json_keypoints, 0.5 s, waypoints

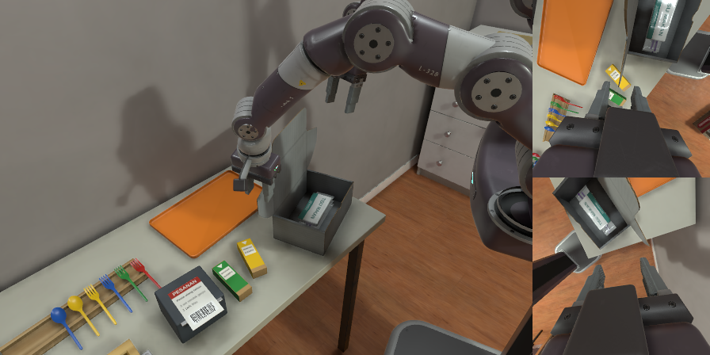R 504 -153 305, 10 15 -98, 90 -44 2, 65. L 569 191 230, 11 -21 -97, -99 -1 -11, 40. Base. Camera 202 768 796, 41 -68 -61, -88 -48 -5
{"right": {"points": [492.2, -170.1, 423.4, 465.4, -133.8, 304.3, 542.0, -171.5, 306.2]}, "left": {"points": [555.4, 215.3, 346.6, 539.1, 190.1, 226.6, 598.6, 190.9, 233.2]}, "base": [0.0, 0.0, 0.000]}

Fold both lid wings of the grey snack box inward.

{"right": {"points": [561.1, -188.7, 371.0, 546.3, -163.1, 250.8, 606.2, -162.8, 258.7]}, "left": {"points": [554.6, 215.5, 345.6, 538.9, 189.9, 225.6, 598.4, 190.7, 232.6]}, "base": [0.0, 0.1, 0.000]}
